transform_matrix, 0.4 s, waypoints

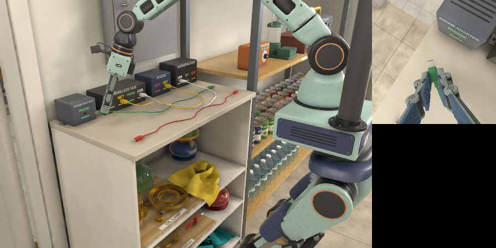R 615 321 931, 23 26 -94, 73 -68 -1, 14. Base. Camera -238 1017 1315, 55 -74 -39, -80 -60 0
matrix: 0.639 0.734 0.230 0.615 0.688 -0.680 0.256 0.321 0.344 -0.005 -0.939 0.931; gripper: 0.014
base: 0.000 0.000 0.000

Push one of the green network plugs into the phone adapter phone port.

matrix: 0.908 0.256 0.332 0.629 0.240 -0.967 0.089 0.331 0.344 -0.001 -0.939 0.927; gripper: 0.000
